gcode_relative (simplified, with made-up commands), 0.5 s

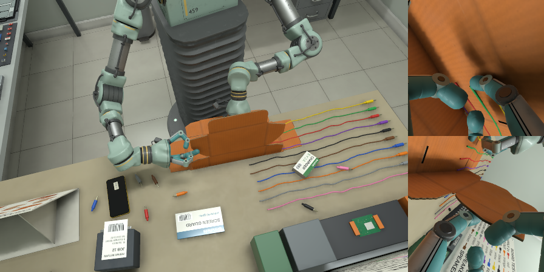R 523 -224 126, 18 94 -28, 5 28 96, 10, tips 0 -1 148, 16 10 108, -17 9 109. L 471 -34 15, 55 -26 -79, -80 10 -59, 9, tips 0 0 146, 17 -9 108, -16 -10 108. Base. Camera 926 -297 944, -47 13 -87, 38 92 -7

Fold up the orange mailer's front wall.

T1 G91 G1 X54.6 Y-50.1 Z-22.9 A-1.3 B0.4 C-7.9 S9.7
T1 M100 (thumb) 0.0 1.1 -0.1
T2 G91 G1 X0.0 Y0.0 Z0.0 A0.0 B0.0 C0.0 S29.4
T2 M100 (thumb) 0.0 -1.1 0.0
